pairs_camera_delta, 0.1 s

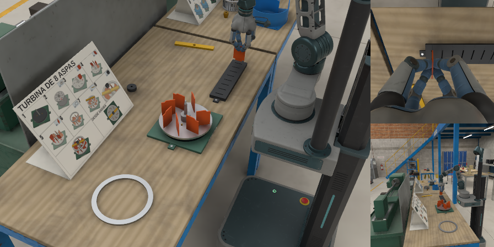R 244 -332 1772, 0 73 68, -94 24 -25, 3, tips 0 -10 158, 12 0 157, 0 12 157, -11 0 157. Base. Camera 1070, -1 -73 -68

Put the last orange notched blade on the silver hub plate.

position x=-10 y=-24 z=-48 rotation rx=+0.0 ry=+2.2 rz=+1.3 grip=-3 thumb thumb_x=+0 thumb_y=+16 thumb_z=-9 index index_x=-22 index_y=+0 index_z=-13 middle middle_x=+0 middle_y=-23 middle_z=-14 ring ring_x=+20 ring_y=+0 ring_z=-12 | base forward=+0 left=+0 turn_left=+0.0
